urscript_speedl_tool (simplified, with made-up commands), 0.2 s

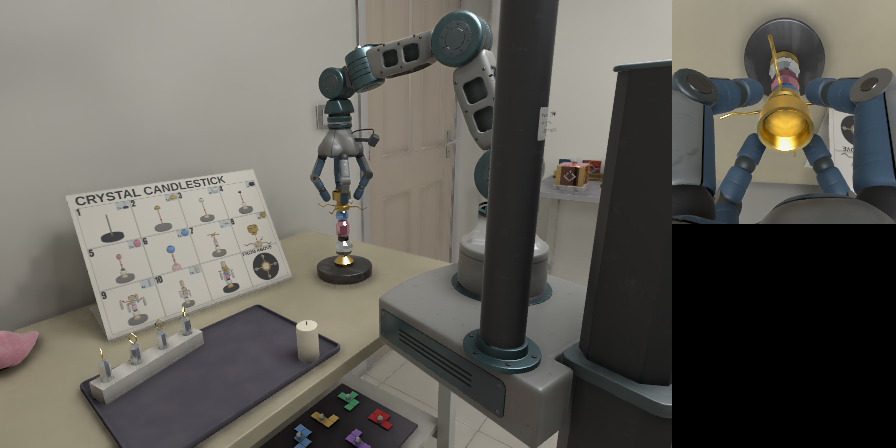R 7 206 984, 0 100 0, -99 0 -13, 56, tips 0 -37 158, 38 0 158, 0 38 157, -38 0 158. Base. Camera 421, -1 28 96, 100 4 0

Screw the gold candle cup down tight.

speedl(in_tool([0.002, 0.005, -0.006, -0.01, 0.01, -2.02]), a=5)
rq_move(166)
set_thumb([0.000, 0.000, 0.000])
set_index([0.000, 0.000, 0.000])
set_middle([0.000, 0.000, 0.000])
set_ring([0.000, 0.000, 0.000])
set_base([0.000, 0.000, 0.00])
